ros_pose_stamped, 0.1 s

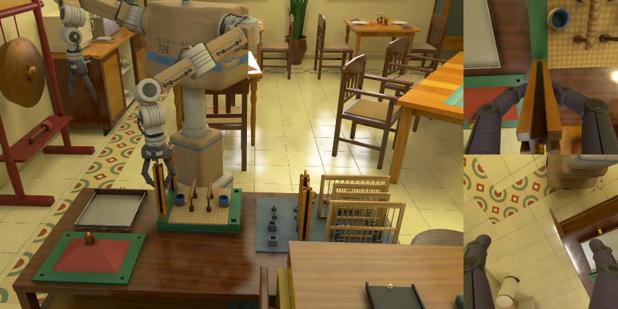R 345 -304 328, 0 0 -100, 0 100 0, 126, tips 0 -74 146, 0 74 147. L 518 254 181, 0 0 -100, -50 87 0, 18, tips 0 17 145, 0 -18 146. Base. Camera 1290 1042 854, -74 -49 -47, -55 84 -1
right_pose: {position: {x: 0.3448, y: -0.3041, z: 0.3284}, orientation: {x: 0.000, y: -1.000, z: 0.002, w: 0.002}}
right_gripper: {position: 0.1261}
right_thumb: {thumb_x: 0.0000, thumb_y: -0.0744, thumb_z: 0.1461}
right_index: {index_x: 0.0000, index_y: 0.0737, index_z: 0.1467}
left_pose: {position: {x: 0.5175, y: 0.2539, z: 0.1810}, orientation: {x: -0.256, y: 0.967, z: 0.001, w: 0.001}}
left_gripper: {position: 0.0182}
left_thumb: {thumb_x: 0.0000, thumb_y: 0.0170, thumb_z: 0.1452}
left_index: {index_x: 0.0000, index_y: -0.0178, index_z: 0.1459}
base: {forward: 0.0000, left: 0.0000, turn_left: 0.000}

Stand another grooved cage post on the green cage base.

right_pose: {position: {x: 0.3448, y: -0.3043, z: 0.3282}, orientation: {x: 0.000, y: -1.000, z: 0.003, w: 0.003}}
right_index: {index_x: 0.0000, index_y: 0.0736, index_z: 0.1468}
left_pose: {position: {x: 0.5140, y: 0.2533, z: 0.1726}, orientation: {x: -0.256, y: 0.967, z: 0.002, w: 0.000}}
left_gripper: {position: 0.0034}
left_thumb: {thumb_x: 0.0000, thumb_y: 0.0077, thumb_z: 0.1418}
left_index: {index_x: 0.0000, index_y: -0.0033, index_z: 0.1408}
